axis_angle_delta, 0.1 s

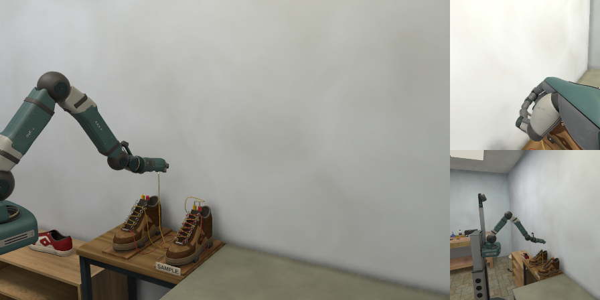R 708 -4 323, 66 50 -56, 64 -76 8, 0, tips 18 38 106, 19 51 108, 6 45 65. Camera -510 -1370 876, 74 62 -25, 64 -77 0

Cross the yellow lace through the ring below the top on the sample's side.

position: -1.1 -0.2 -5.9; rotation: -0.76 0.51 0.40 17.1; thumb: 0.1 0.3 -0.1; index: 0.1 -0.4 -0.3; middle: 0.0 0.0 0.0
